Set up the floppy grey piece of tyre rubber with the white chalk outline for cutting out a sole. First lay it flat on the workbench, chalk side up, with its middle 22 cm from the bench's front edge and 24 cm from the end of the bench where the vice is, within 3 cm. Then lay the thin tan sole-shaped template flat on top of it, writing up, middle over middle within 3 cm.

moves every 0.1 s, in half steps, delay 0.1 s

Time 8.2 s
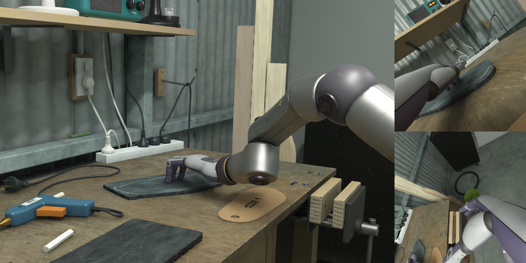C509 R629517524410541514539561569105t516488636i528615637m505616638r482616634 L497582532460583538560555442000t571395588i527401626m506394632r484400627

L573516556m500506501r501506500
L575516557i500502499m500507501
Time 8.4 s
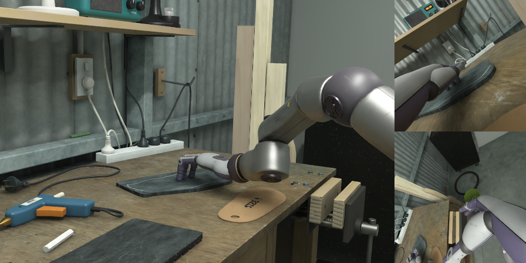C509 R629517524410541514539561569105t516488636i528615637m506616638r482616634 L503582538460583538560555442000t571395588i527401626m505393633r484400627

L575516557m500508501r501507499
L575518557m500508501
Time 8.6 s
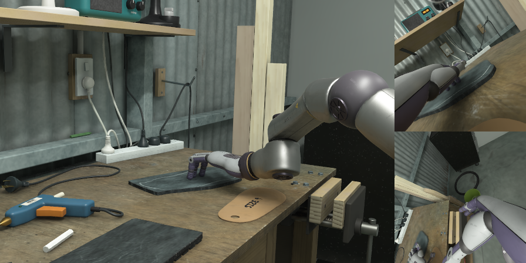C509 R629517524410541514539561569105t516488636i528615637m505616638r482616634 L510582544460583538560555442000t571395588i527401626m506394633r484401627

L573518556498506496500m500508501
L575518557i500499501m500509501r501506500
